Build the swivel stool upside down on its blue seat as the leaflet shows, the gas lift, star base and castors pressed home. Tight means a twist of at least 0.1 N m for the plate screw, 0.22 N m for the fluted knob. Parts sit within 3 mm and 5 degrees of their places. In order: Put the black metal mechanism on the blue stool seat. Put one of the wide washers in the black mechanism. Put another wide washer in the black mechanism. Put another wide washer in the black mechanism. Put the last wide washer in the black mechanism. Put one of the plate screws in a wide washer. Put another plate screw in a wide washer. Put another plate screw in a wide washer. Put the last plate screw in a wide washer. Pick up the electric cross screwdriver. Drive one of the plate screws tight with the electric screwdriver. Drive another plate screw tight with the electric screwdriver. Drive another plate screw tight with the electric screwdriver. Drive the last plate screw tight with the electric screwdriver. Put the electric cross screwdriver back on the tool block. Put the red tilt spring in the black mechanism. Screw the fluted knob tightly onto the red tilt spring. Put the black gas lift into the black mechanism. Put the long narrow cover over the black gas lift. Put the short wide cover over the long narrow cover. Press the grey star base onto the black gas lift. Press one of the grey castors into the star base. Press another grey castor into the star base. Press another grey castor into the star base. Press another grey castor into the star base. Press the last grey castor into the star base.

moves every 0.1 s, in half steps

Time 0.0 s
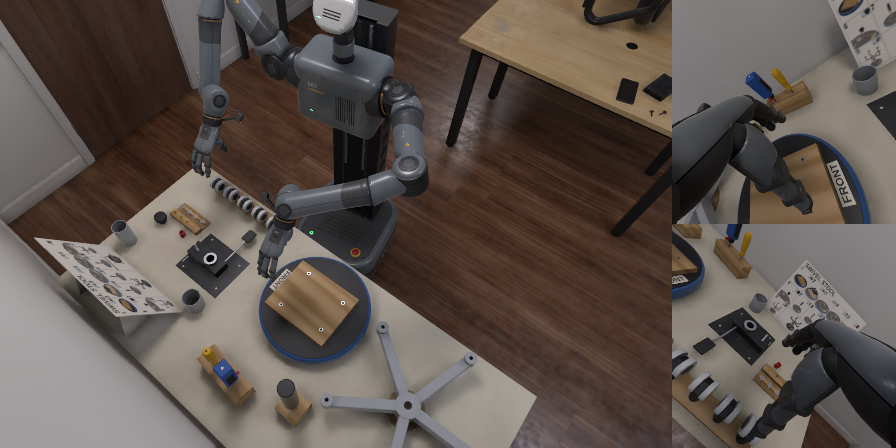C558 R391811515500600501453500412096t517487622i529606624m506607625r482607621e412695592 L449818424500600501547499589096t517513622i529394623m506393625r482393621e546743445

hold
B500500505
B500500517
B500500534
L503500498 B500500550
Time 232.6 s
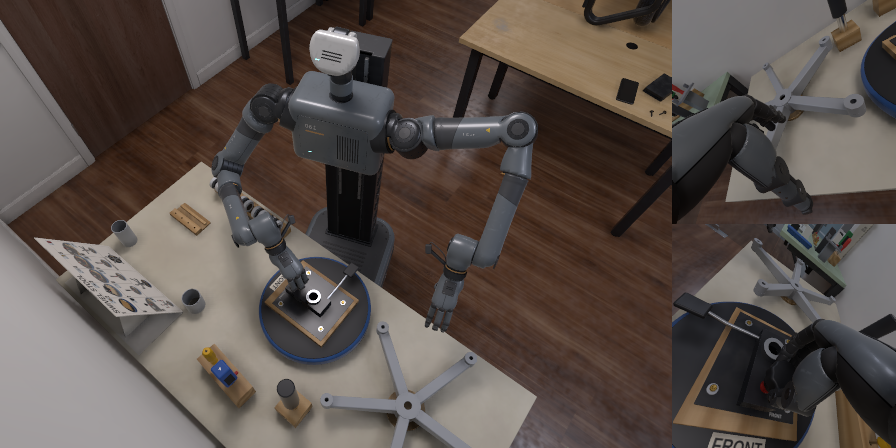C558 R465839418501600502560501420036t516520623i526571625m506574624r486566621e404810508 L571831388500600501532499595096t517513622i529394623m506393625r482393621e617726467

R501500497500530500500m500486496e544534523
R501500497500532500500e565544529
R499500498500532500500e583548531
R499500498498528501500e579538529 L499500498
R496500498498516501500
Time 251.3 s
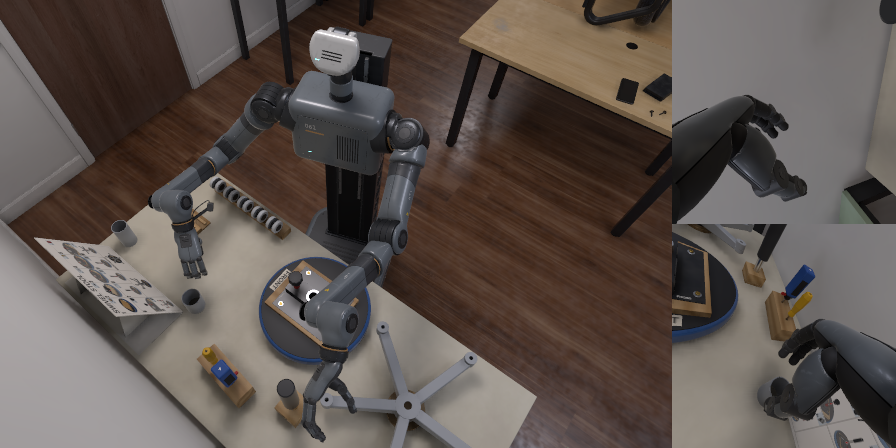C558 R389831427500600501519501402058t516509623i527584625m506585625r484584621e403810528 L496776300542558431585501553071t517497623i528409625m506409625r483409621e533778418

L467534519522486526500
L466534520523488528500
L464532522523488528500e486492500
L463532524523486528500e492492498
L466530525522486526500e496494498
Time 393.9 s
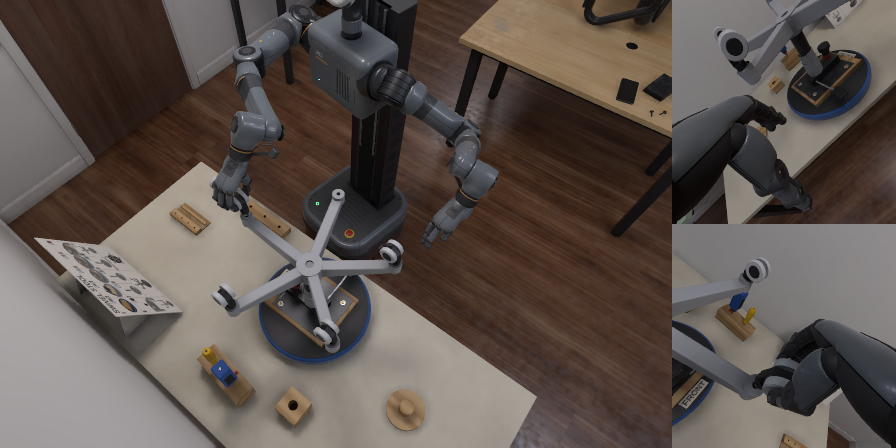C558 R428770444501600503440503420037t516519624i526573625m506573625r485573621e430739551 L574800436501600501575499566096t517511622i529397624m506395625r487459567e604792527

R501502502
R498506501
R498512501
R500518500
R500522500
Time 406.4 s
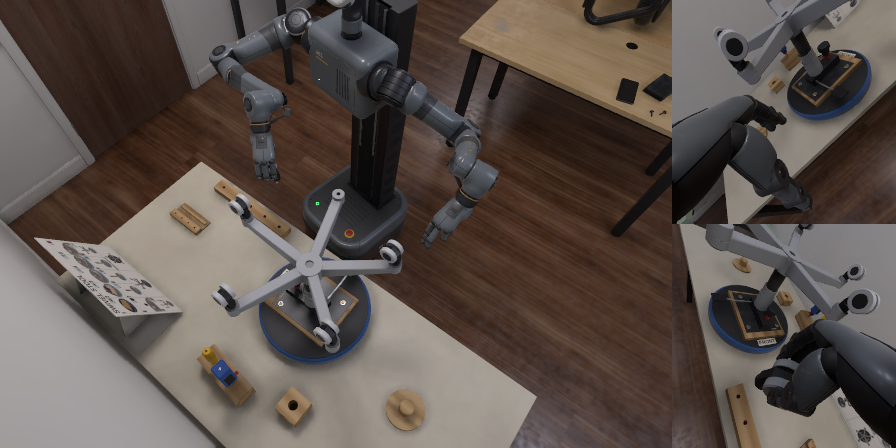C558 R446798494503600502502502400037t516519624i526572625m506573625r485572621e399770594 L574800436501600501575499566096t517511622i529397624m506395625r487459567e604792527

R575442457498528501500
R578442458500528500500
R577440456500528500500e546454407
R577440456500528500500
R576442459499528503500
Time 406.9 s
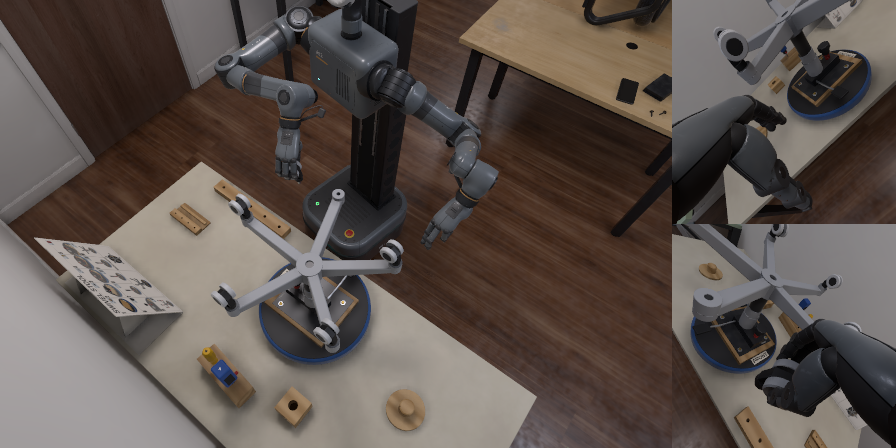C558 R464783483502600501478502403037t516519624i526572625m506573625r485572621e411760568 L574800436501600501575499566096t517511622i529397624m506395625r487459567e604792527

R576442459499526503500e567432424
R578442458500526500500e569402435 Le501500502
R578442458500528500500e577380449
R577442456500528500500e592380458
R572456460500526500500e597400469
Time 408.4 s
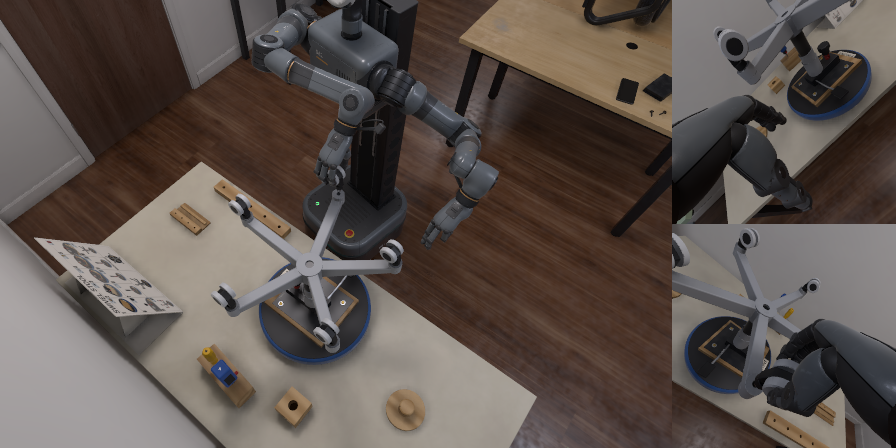C558 R496767464500600502438501421037t516519624i526572625m506573625r485572621e446726547 L574800436501600501575499566096t517511622i529397624m506395625r487459567e604792527

R496506498502498499500
R497506495503498498500
R498504497
hold
hold
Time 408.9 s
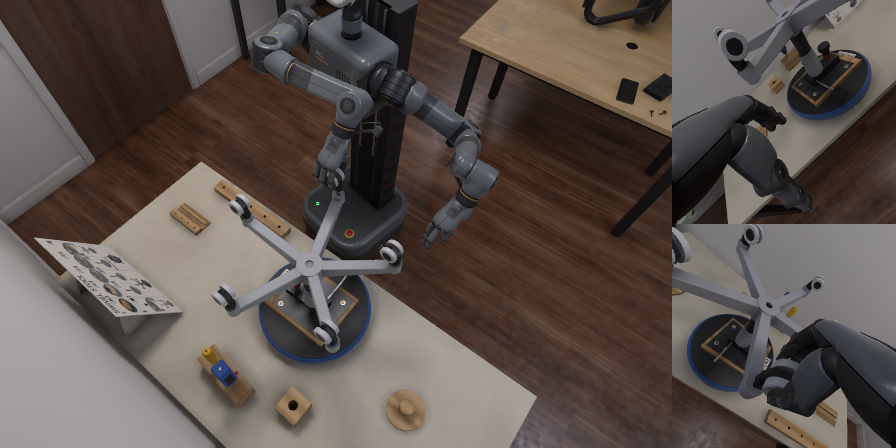C558 R496769463501600504440504420037t516519624i526572625m506573625r485572621e446727547 L574800436501600501575499566096t517511622i529397624m506395625r487459567e604792527

R497502499499498498500
R497504499
R497508499498500501500t508551475i498470489m500484495r500490497
R500512500
R501518502
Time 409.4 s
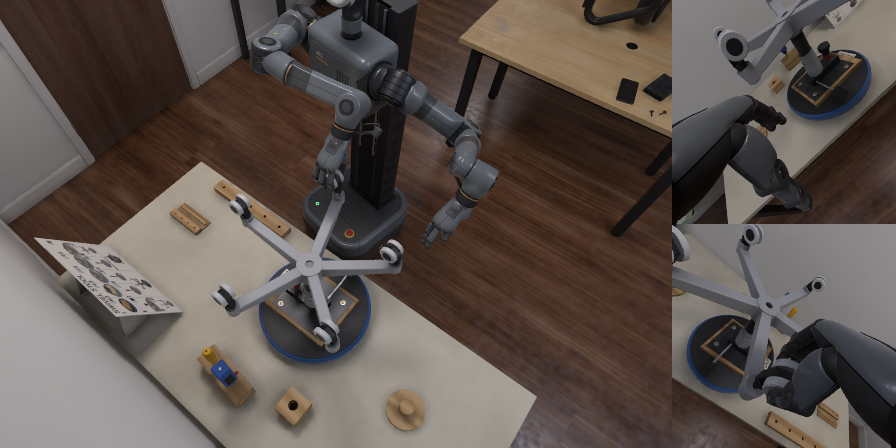C558 R495770462501600502440503420037t517519623i526573625m506573625r485572621e445728547 L574800436501600501575499566096t517511622i529397624m506395625r487459567e604792527

R501526502
R502534499
R502540499t506551476i497469489m500483494r501492498
R503540498504498499500
hold
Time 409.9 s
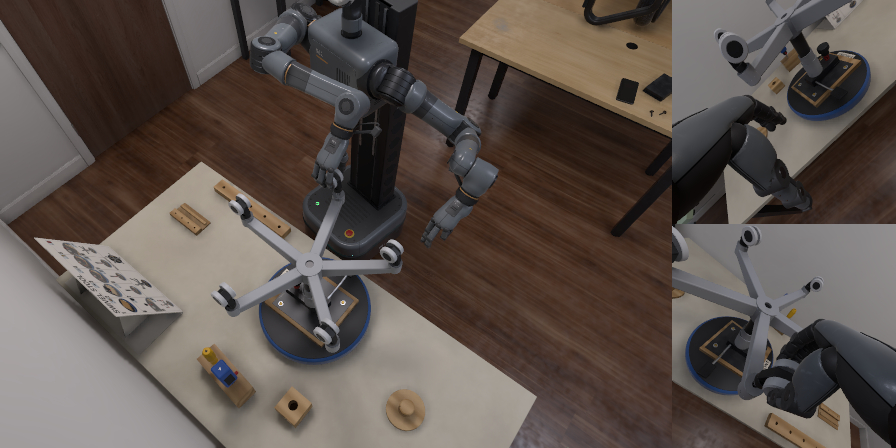C558 R495771463501600500440501420037t516518623i526572624m506572624r485571621e444729547 L574799437501600500575499566096t517511622i529397624m506395625r487459567e604792527

hold
R504524495
R505510497
R505496497
R503486498
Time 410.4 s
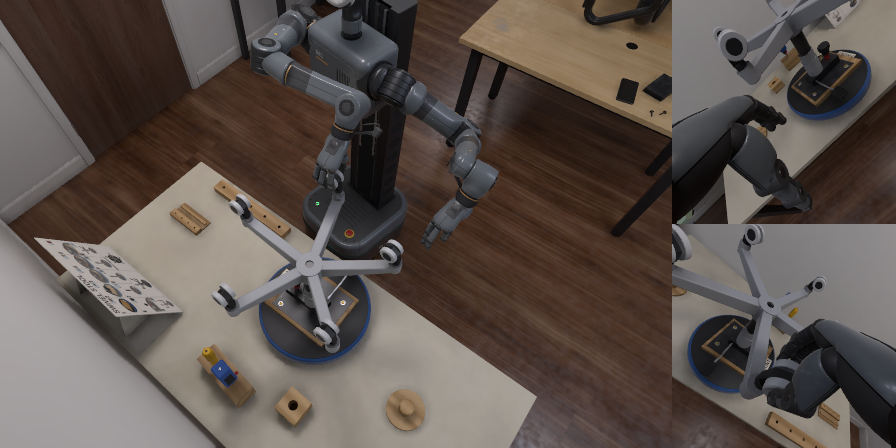C558 R496771462502600502441503420037t516518623i526572624m506572624r485572621e445728547 L574800435501600501575499566096t517511622i529397624m506395625r487459567e604792527

R498480501
R499488506
R499496503
hold
hold
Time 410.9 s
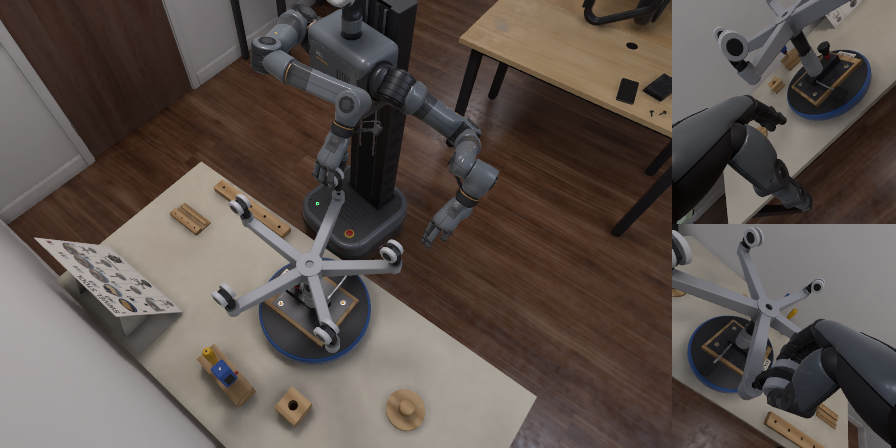C558 R496768463502600503441503420037t516518623i526572625m506572624r485572621e445727547 L574800436501600501575499566096t517511622i529397624m506395625r487459567e604792527

hold
R500502500500502500500
R500504500
R501504497500502500500
hold
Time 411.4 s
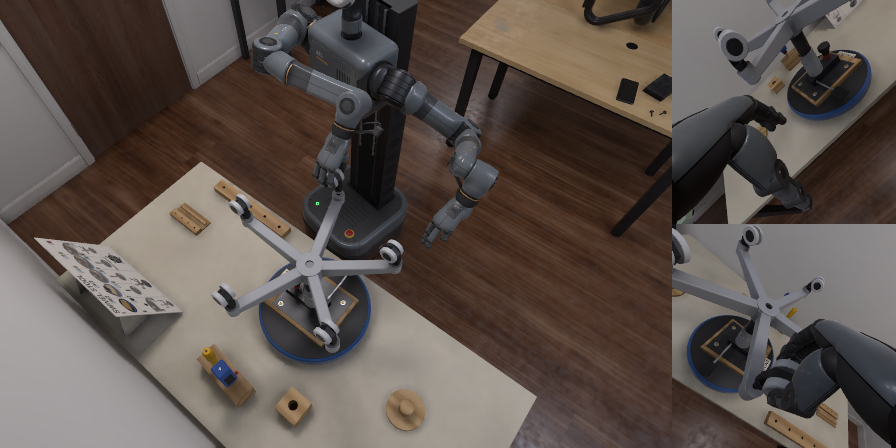C558 R496769462502600503440503420037t516518623i526572625m506572624r485572621e446728547 L574800436501600501575499566096t517511622i529397624m506395625r487459567e604792527

hold
R499498503
hold
R499498503
R499498503
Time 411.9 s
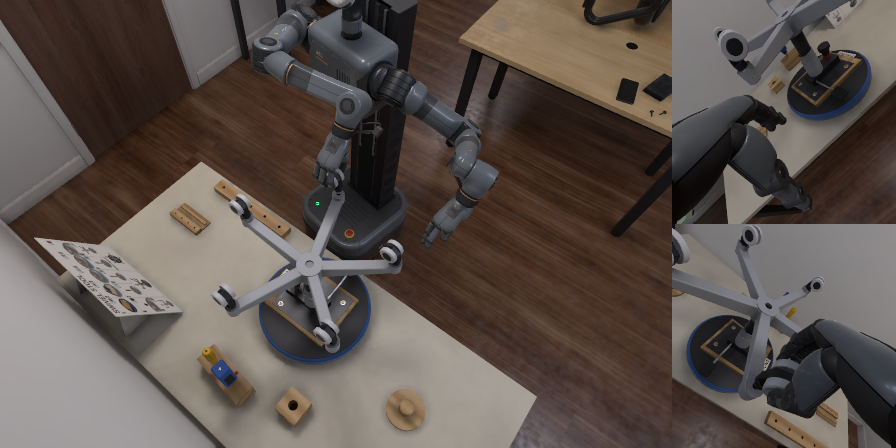C558 R496769462502600503440503420037t516518623i526572625m506572624r485572621e446728547 L574800436501600501575499566096t517511622i529397624m506395625r487459567e604792527

R499498503
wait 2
R500502500500498500500
R500504500
R498508501e498496501
R498512501
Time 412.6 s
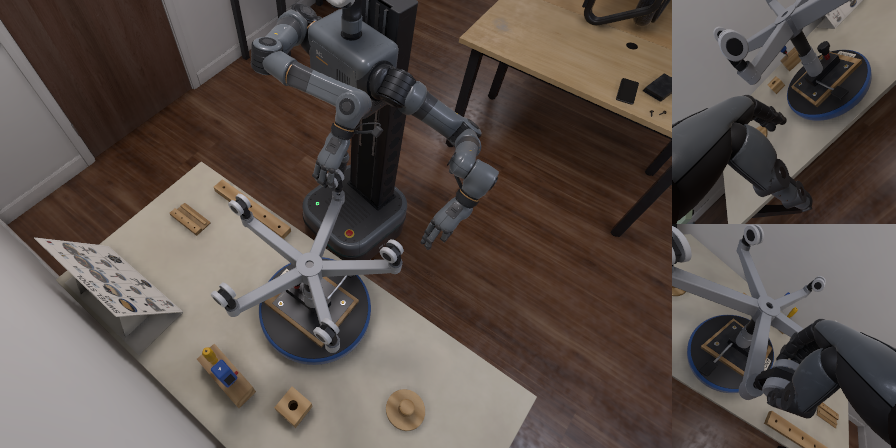C558 R496770463502600503440503420037t516518623i526572625m506572624r485572621e445728547 L574800436501600501575499566096t517511622i529397624m506395625r487459567e604792527

R500518500
R500524500
R500522500
R498516501
R499510503
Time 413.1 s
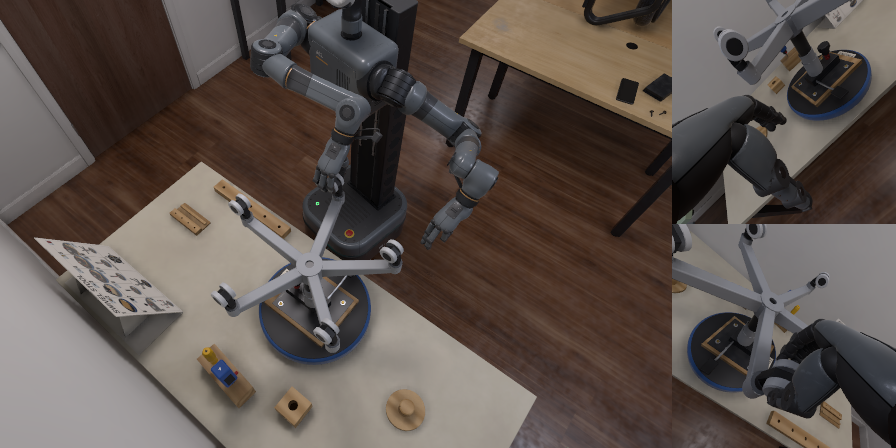C558 R496775463502600502440503420037t516518623i526572624m506572624r485572621e445730547 L574800436501600501575499566096t517511622i529397624m506395625r487459567e604792527

hold
R500506500
hold
hold
R498512501
R498518501
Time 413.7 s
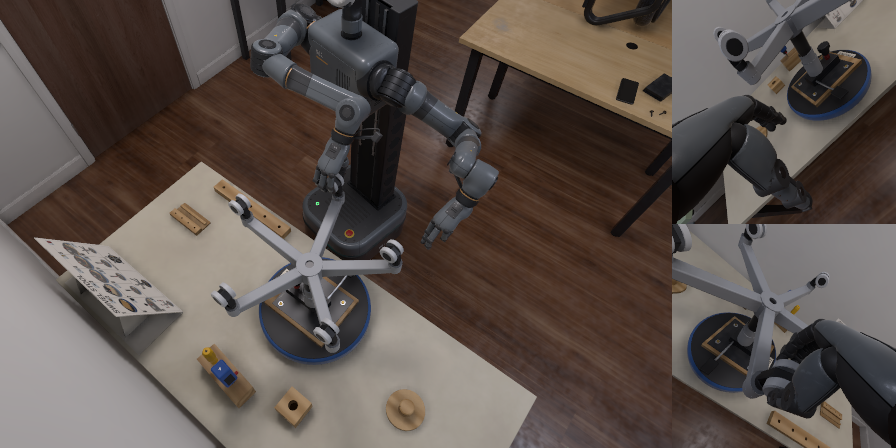C558 R496775463502600502440503420037t516518623i526572624m506572624r485572621e445730547 L574800436501600501575499566096t517511622i529397624m506395625r487459567e604792527

R500522500
R500528500
R500534500
R500538500
R500542500
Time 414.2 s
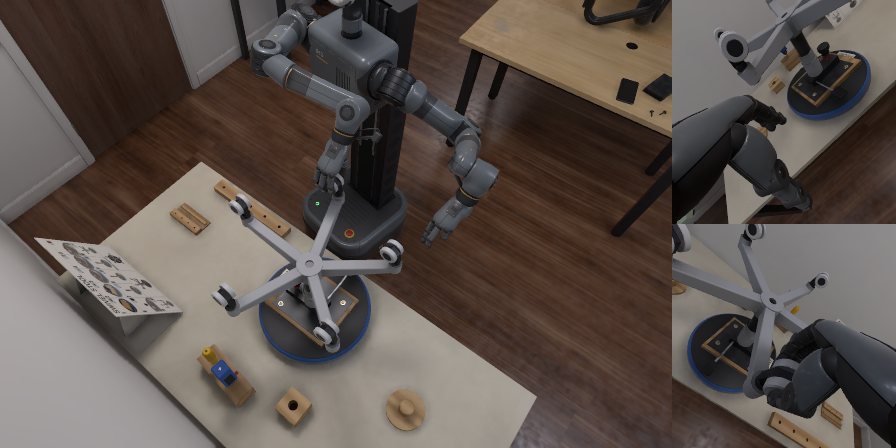C558 R496776463502600501440502420037t516518623i526572624m506572624r485572621e444730546 L574800436501600500575499566096t517511622i529397624m506395625r487459567e604792527

R500546500
R500548500
R499546498
R499534498
R500522500
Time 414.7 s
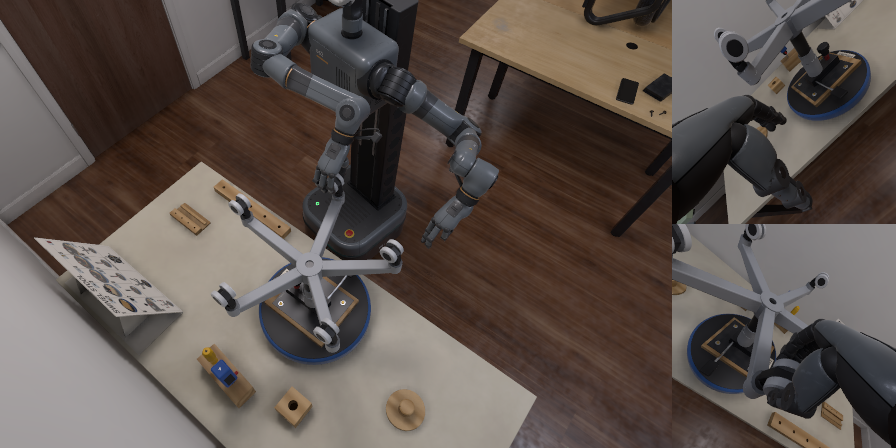C558 R496776463502600501440502420037t516518623i526572624m506572624r485572621e444731546 L574800437501600500575499566096t517511622i529397624m506395625r487459567e604792527

R500512500
R500502500
R498496501
R499492503
R499492503
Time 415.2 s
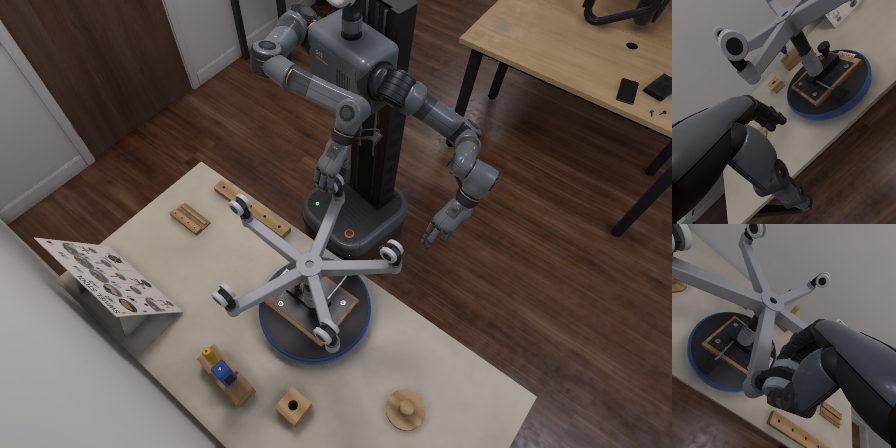C558 R496775462502600503440503420037t516518623i526572625m506572624r485572621e445730546 L574800436501600501575499566096t517511622i529397624m506395625r487459567e604792527

hold
R499492503
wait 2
Rt503529493i499484496m500491498r500496499
Rt500501500i500499500m500499500r500499500
Rt500499500i500501500m500501500r500501500
R499494503t500499500i500502500m500502500r500502500
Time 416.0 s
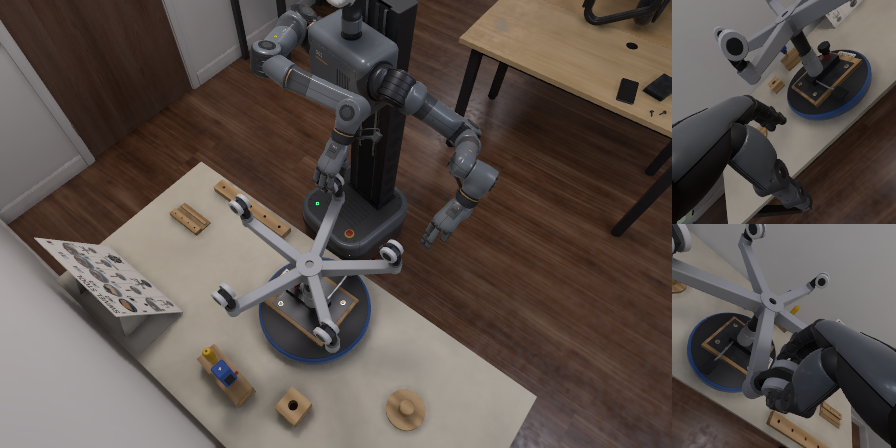C558 R496775462502600503440503420042t516515623i526574625m506574625r485573621e445730547 L574800435501600501575499566096t517511622i529397624m506395625r487459567e604792527

Rt500499500i500502500m500502500r500503500
Rt500499500i500502500m500502500r500503500
Rt500494499i501508499m500507499r499508500
Rt500495500i501508500m500508500
Rt500497500i500505500m500505500r500504500
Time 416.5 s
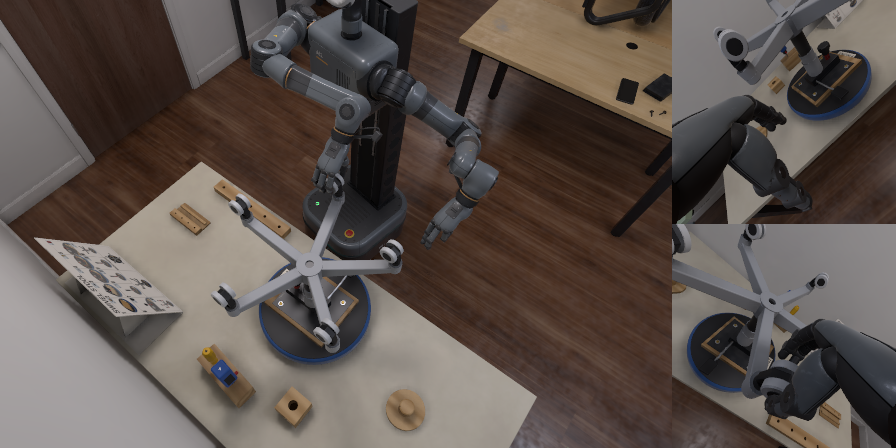C558 R496774463502600503440503420053t516511623i527581624m506580625r484580621e445730547 L574800436501600501575499566096t517511622i529397624m506395625r487459567e604792527

Rt501501500i500500501m500501500
Ri500498500
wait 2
R500484500
R500466500t500501501e505478504
R500444500
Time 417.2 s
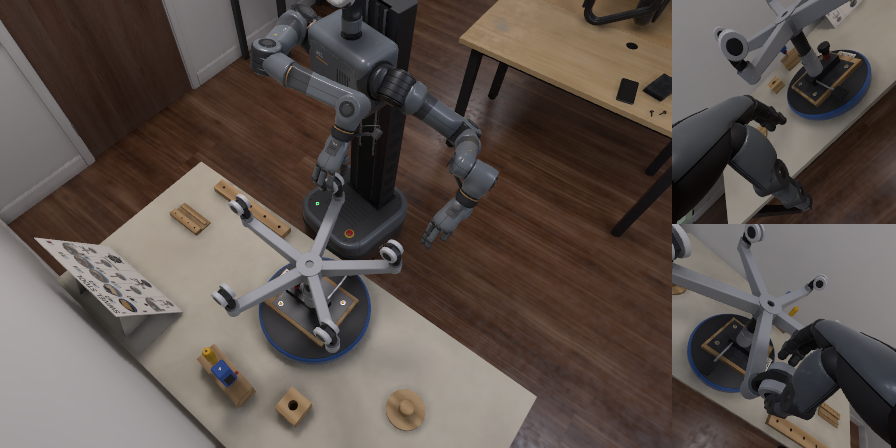C558 R496772463502600503440503420053t517512623i527580625m506582625r484581621e445728547 L574800436501600501575499566096t517511622i529397624m506395625r487459567e604792527

R493434504500498500500
R461446517500496500500
R425466531498494501500
R403484538500494500500
R400494540500494500500e411502550
